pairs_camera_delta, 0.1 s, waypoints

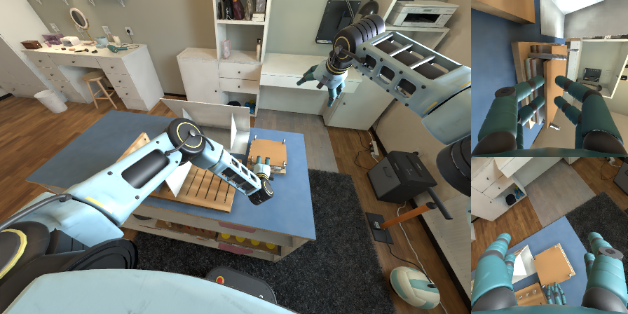R 292 -241 555, 14 5 99, 76 63 -14, 112, tips 19 -66 131, 19 66 131, -19 66 131, -19 -66 131. L 122 30 725, 18 -40 90, 8 -90 -42, 15, tips 19 16 131, 19 -16 131, -19 -16 131, -19 15 131. Base. Head 17 50. Camera 1425, 0 -64 -76

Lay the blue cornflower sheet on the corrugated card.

R: rotation rx=+0.0 ry=+0.1 rz=+0.0 thumb thumb_x=+0 thumb_y=+0 thumb_z=+0 index index_x=+0 index_y=+0 index_z=+0 middle middle_x=+0 middle_y=+0 middle_z=+0 ring ring_x=+0 ring_y=+0 ring_z=+0 | L: position x=-20 y=+2 z=-28 rotation rx=-2.0 ry=-2.2 rz=+4.5 grip=+5 thumb thumb_x=-1 thumb_y=+2 thumb_z=+0 index index_x=+0 index_y=-3 index_z=+0 middle middle_x=+0 middle_y=-3 middle_z=+0 ring ring_x=+0 ring_y=+3 ring_z=+0 | base forward=+0 left=-1 turn_left=-0.1 | head pan=-0.2 tilt=+0.0
